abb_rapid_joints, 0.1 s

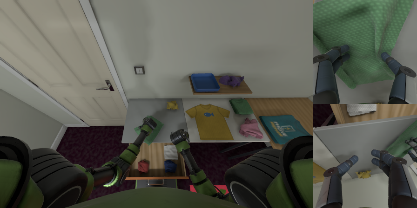R joints -22 -22 115 -38 -86 -60, 393 -169 907, 39 15 -91, -4 99 14, 30, tips 0 -24 146, 12 23 147, -12 23 147. L joints -27 3 79 -37 -63 -111, 483 76 817, -1 -1 -100, 87 50 -1, 75, tips 0 48 145, 12 -44 146, -12 -43 147. Torso joints 763. Base. Head 0 55. Camera 104 -1 1758, 57 0 -82, 0 -100 0
T_ROB_R: MoveAbsJ [-22.0,-22.1,114.6,-37.5,-85.7,-59.6], vmax, fine, tool0;
T_ROB_R: g_MoveTo 30.4;
T_ROB_R: Set_thumb [0.0,-24.4,145.7];
T_ROB_R: Set_index [11.5,23.1,146.6];
T_ROB_R: Set_middle [-11.5,23.3,146.7];
T_ROB_L: MoveAbsJ [-27.4,2.5,78.6,-36.8,-62.5,-110.7], vmax, fine, tool0;
T_ROB_L: g_MoveTo 74.8;
T_ROB_L: Set_thumb [0.0,48.2,145.3];
T_ROB_L: Set_index [11.5,-44.0,146.5];
T_ROB_L: Set_middle [-11.5,-43.5,146.6];
Set_torso [762.5];
Set_base [0.0,0.0,0.0];
Set_head [-0.1,55.0];

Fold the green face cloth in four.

T_ROB_R: Set_thumb [0.0,-24.6,145.8];
T_ROB_R: Set_index [11.5,23.2,146.2];
T_ROB_R: Set_middle [-11.5,22.8,146.6];
T_ROB_L: MoveAbsJ [-26.6,0.0,81.2,-33.3,-56.5,-120.9], vmax, fine, tool0;
T_ROB_L: g_MoveTo 73.6;
T_ROB_L: Set_thumb [0.0,47.5,145.4];
T_ROB_L: Set_index [11.5,-43.0,146.5];
T_ROB_L: Set_middle [-11.5,-43.7,146.7];
Set_base [-0.1,0.0,0.0];
